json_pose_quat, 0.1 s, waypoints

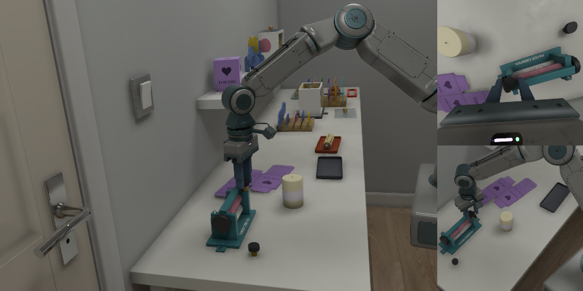R 581 231 106, 0 0 -100, 5 100 0, 35. Base. Camera 122 1201 543, 46 -84 -30, -89 -45 -8
{"arm": {"position": [0.581, 0.231, 0.106], "rotation": [0.001, 0.027, 1.000, 0.000], "gripper": 0.035}, "base": [0.000, 0.000, 0.000]}

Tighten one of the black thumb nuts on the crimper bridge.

{"arm": {"position": [0.582, 0.231, 0.106], "rotation": [0.002, -0.173, 0.985, -0.001], "gripper": 0.000}}
